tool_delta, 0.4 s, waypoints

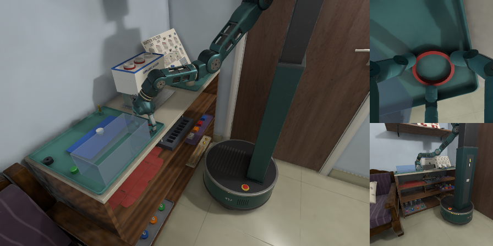R -187 562 713, 0 100 0, 98 0 22, 55, tips 0 -33 152, 32 19 152, -32 18 152. Base. Camera 1362, -1 61 79, 100 2 0

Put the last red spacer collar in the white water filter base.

R518511443501500506485t500505499i494496499m507497498 B500500500
